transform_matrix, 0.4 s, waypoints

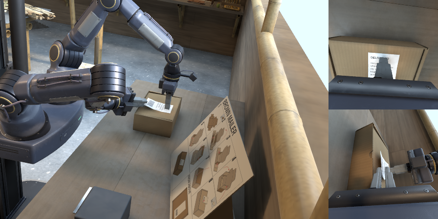R 420 129 94, 70 68 -22, 32 -2 95, 8. L 519 156 87, 1 0 -100, -5 -100 0, 0. Base. Camera 605 -1067 691, -7 89 -45, 98 15 13
right matrix: -0.640 0.319 0.699 0.420 0.734 -0.016 0.679 0.129 0.228 0.948 -0.224 0.094; gripper: 0.008
left matrix: 0.999 -0.051 0.014 0.519 -0.051 -0.999 0.000 0.156 0.014 -0.001 -1.000 0.087; gripper: 0.000
base: 0.000 0.000 0.000

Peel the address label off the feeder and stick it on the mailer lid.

right matrix: -0.634 0.332 0.699 0.399 0.737 -0.017 0.676 0.100 0.236 0.943 -0.234 0.111; gripper: 0.009
left matrix: 0.999 -0.050 0.007 0.519 -0.050 -0.999 0.002 0.156 0.007 -0.002 -1.000 0.084
